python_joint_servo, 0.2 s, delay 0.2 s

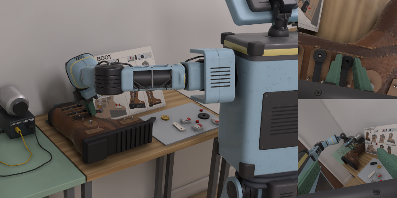R joints 46 48 5 123 -55 70 -3, 343 -204 486, 12 99 -7, 93 -14 -35, 110. L joints 82 92 -86 85 -71 75 -82, 337 596 134, 9 -28 -96, -94 -34 1, 21. Torso joints 512. Base. Camera -1331 857 978, 87 -26 -42, -27 -96 5
right.servo_j([0.807, 0.832, 0.080, 2.142, -0.952, 1.222, -0.045])
right.gripper.move(0.110)
left.servo_j([1.429, 1.610, -1.505, 1.484, -1.238, 1.302, -1.426])
left.gripper.move(0.021)
torso.move(0.512)
base.move(0.000, 0.000, 0.000)

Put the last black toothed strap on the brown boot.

right.servo_j([0.811, 0.832, 0.076, 2.142, -0.954, 1.221, -0.043])
left.servo_j([1.412, 1.603, -1.518, 1.479, -1.233, 1.273, -1.435])
left.gripper.move(0.011)
